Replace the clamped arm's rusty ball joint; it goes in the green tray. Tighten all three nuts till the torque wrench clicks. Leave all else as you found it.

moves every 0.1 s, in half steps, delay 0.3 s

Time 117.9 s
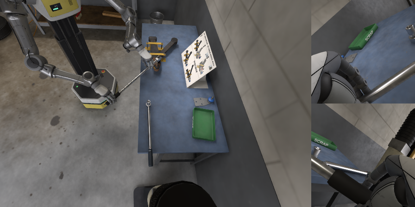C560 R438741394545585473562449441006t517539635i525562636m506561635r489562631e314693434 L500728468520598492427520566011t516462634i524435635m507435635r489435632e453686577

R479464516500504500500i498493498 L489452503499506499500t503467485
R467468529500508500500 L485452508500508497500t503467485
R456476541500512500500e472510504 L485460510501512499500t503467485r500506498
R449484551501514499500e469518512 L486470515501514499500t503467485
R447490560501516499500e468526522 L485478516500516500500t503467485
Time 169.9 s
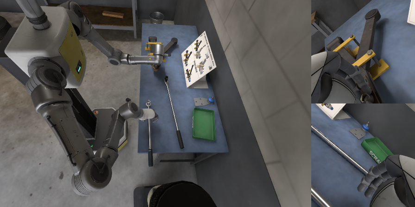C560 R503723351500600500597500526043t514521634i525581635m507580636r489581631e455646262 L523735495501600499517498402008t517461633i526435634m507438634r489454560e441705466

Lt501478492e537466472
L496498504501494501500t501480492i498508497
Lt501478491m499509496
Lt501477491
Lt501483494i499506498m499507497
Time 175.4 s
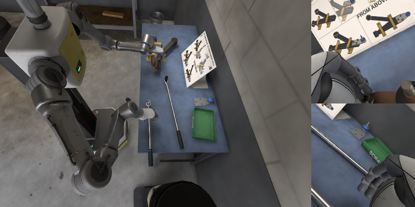C560 R503723351500600500597500526043t514521634i525581635m507580636r489581631e455646262 L523735495500600498412499453009t517462634i526435635m507438635r489455561e416707498

L499496499501382501500t500486495m500506497
L500496500503380503500t500485495i499507498
L500496500503380503500t500483494m500506497
L502494504501380501500t501481494i499507498m499507497e617434399
L500494503501388501500t501481493e617418390
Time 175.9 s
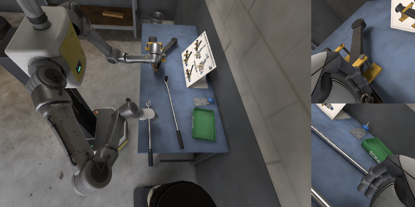C560 R503723351500600500597500526043t514521634i525581635m507580636r489581631e455646262 L523735495501600498497499400009t516463634i525436634m507439634r489453560e436707470

L500498497503428503500t501480493i499505498m499505497
L498498496503472503500t501482494m500504498
Lt500485495e513490493
Lt500484495i498508498m500506498
Lt500484494
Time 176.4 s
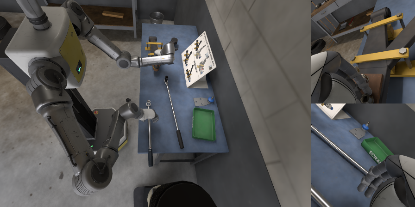C560 R504723351500600500597500526043t514521634i525581635m507580636r489581631e455646262 L523735495500600500565500424009t517462634i526435635m506438634r489453560e456694452

Lt500488496i499506498m500505498
Lt500496499i500502499m500502499
L497498503500504500500t500501500i500500499m500500499
L497498503500512500500i500499500m500499500e493506510
L497498503500526500500t500501500i500499500m500499500e478520523
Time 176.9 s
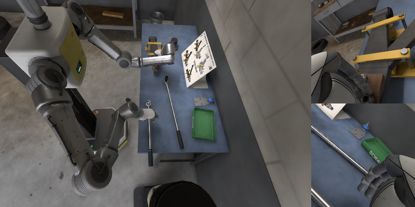C560 R503723351500600501597500526043t514521634i525581635m507580636r489581631e455646262 L523735495500600500565500424010t516463634i526435635m507438635r489453560e456694451

L497498503500560500500i500499500m500499500e449544534
L496500502499594499500t500503500i500497500m500497500
L494500500499614499500t499504500i500496500m500495500
L496498502499618499500i500497500m500495500e400554557
L497498503500618500500i500499500e402540592
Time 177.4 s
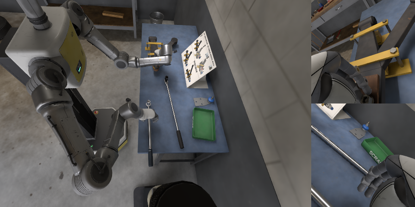C560 R503723351500600501597500526043t514521634i525581635m507580636r489581631e455647262 L523735495500600500530500405014t516465634i526433635m506436635r489453560e446703456

L499500504499618499500m500497500r500502505e406522632
L496500504499618499500r500503507
L494500503497618497500r500503507e425490630
L496498502496618499500i500499500r500501506
L497496503496618499500t500501500
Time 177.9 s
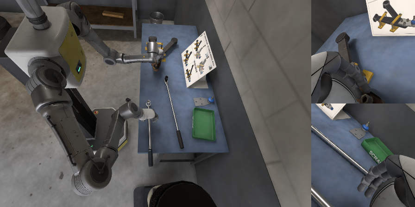C560 R503723351500600501597500526043t514521634i525581635m507580636r489581631e455646262 L523735495499600501433500426022t515469634i526430635m506430635r489455565e422711481

L499496504496618499500r500500503
L500496506496618499500
L500494506496618499500
L500492506494618500500e551406589
L500492506494618500500e575416554
